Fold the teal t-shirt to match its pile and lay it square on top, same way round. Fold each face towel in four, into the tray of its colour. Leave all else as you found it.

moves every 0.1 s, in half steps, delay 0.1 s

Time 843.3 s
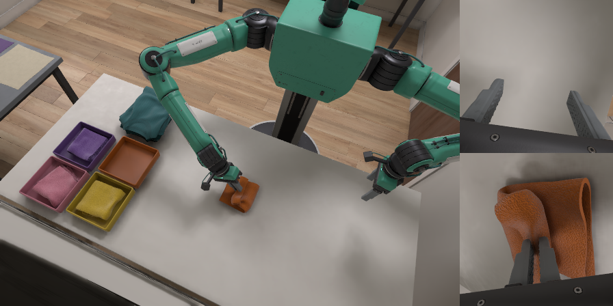C560 R518752355552582476425557533008e439670438 L624713341488599497548509587079e720660369

hold
R501500502500500500508
R501500502500500500514
R497500503
R493500504
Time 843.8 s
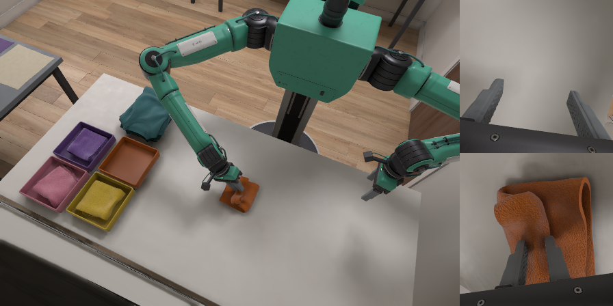C560 R518753355552582477425557533022e439670438 L624713341488599497548509587079e720660369

R488498507
R483498509
R480498513
R480498513
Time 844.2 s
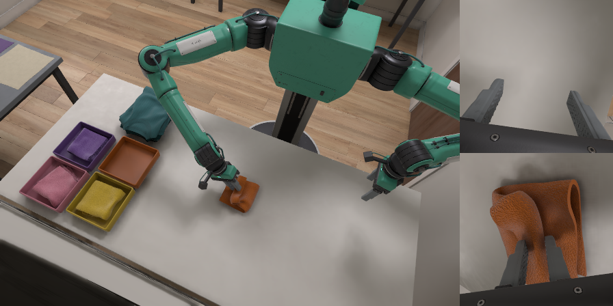C560 R515753357552582477425557533022e438670441 L624713341488599497548509587079e720660369

R480496511e495496511
R480496511
R478496510
R478496512
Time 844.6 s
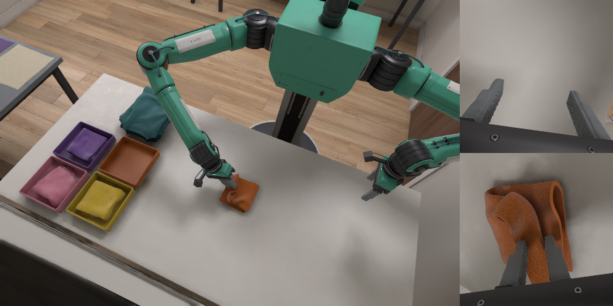C560 R510752359552582476425557533022e436670444 L624713341488599497548509587079e720660369

R478498512
R480498513
R478496510
R480494511
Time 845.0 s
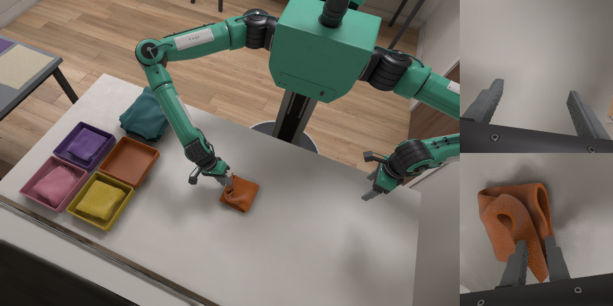C560 R505752361552582476425557533022e435670449 L624713341488599497548509587079e720660369

R485486508503500505500
R492478506507500512500
R495474503508500515500
R497476503508500517506
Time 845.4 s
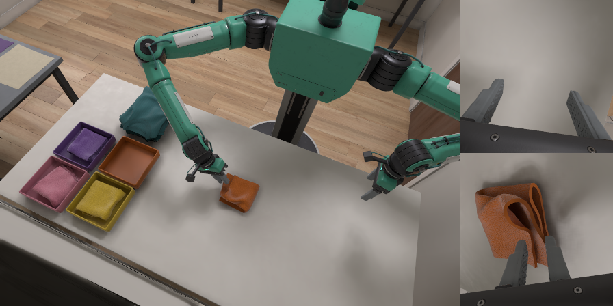C560 R503748362547586480421551535022e435666448 L624713341488599497548509587079e720660369

R509474498507500519500e515454463
R525472495508500521508e524450447
R534470491510500524500
R534472491511500526506
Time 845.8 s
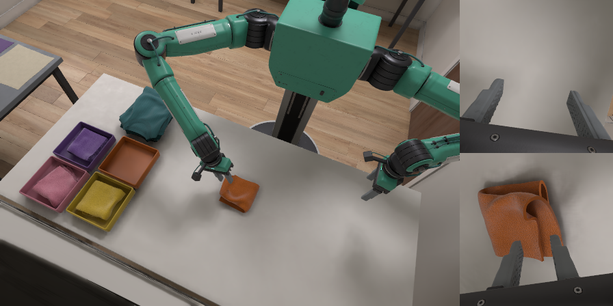C560 R507743361533593485415536538034e439656439 L624713341488599497548509587079e720660369

R532470491511500526500
R533472493510500524506
R533470493510500524500
R531472493510500522500
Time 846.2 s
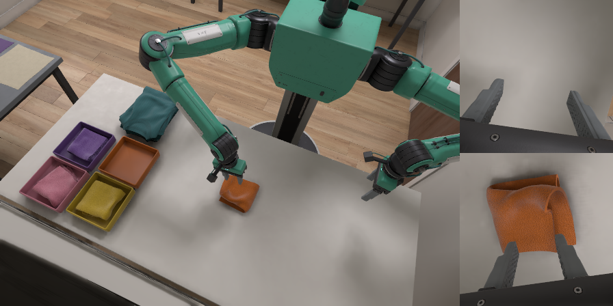C560 R515737359513599493409515540046e448647426 L624713341488599497548509587079e720660369

R518482495506500514500
R506492500
hold
hold
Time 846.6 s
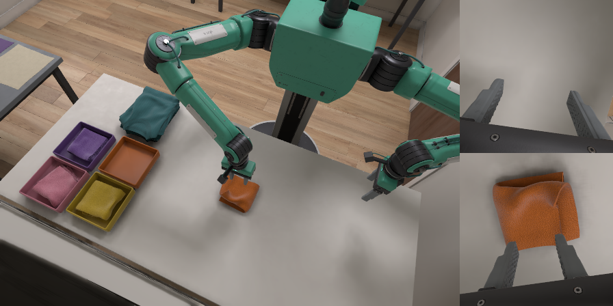C560 R516735358509599495409510540046e451644422 L624713341488599497548509587079e720660369

R512510495504500507500
R527518487508500515500
R534522483509500519500
R532522482506502521503
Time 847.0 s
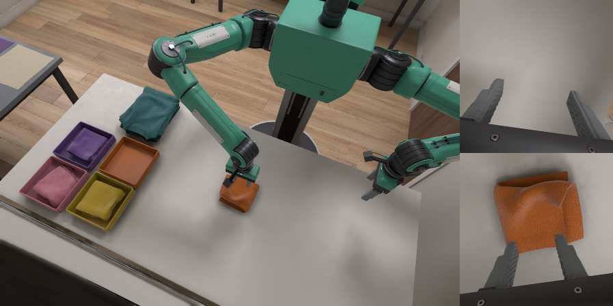C560 R522739355498600501409498540046e459644413 L624713341488599497548509587079e720660369

R530522484507502519500
R530520484509500519500e569502443
R529520486509500519500
R527522485507500519500
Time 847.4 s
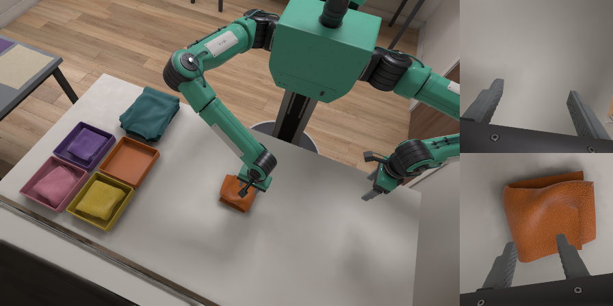C560 R528744351484598507410483540049e473644402 L624713341488599497548509587079e720660369

R517522491
R505522497501500504500
R497522503
R499522504
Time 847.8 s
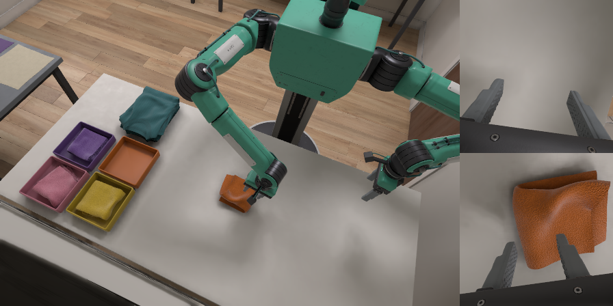C560 R529749350481598508411479540049e479647397 L624713341488599497548509587079e720660369

R499514502
hold
hold
hold
R499506504
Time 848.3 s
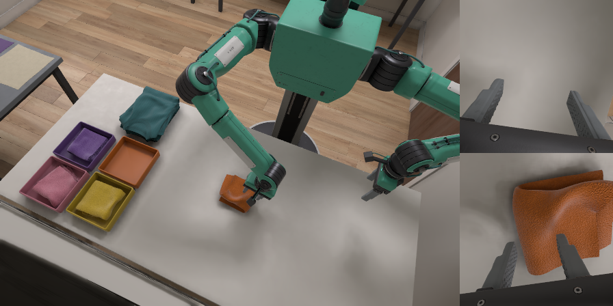C560 R530751350481598508411479540049e479649397 L624713341488599497548509587079e720660369

R499514502
R499518502
R499516502
R499516502
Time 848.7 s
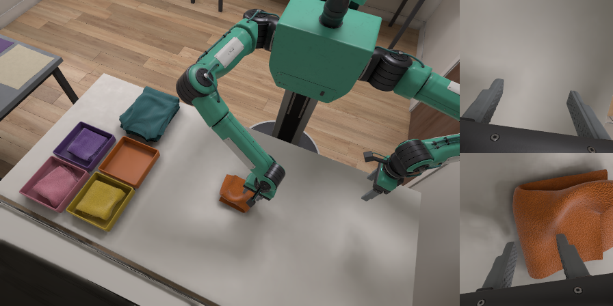C560 R530754350481598508411479540049e479651396 L624713341488599497548509587079e720660369

R499516502
R499518502
R499516504
R499510504
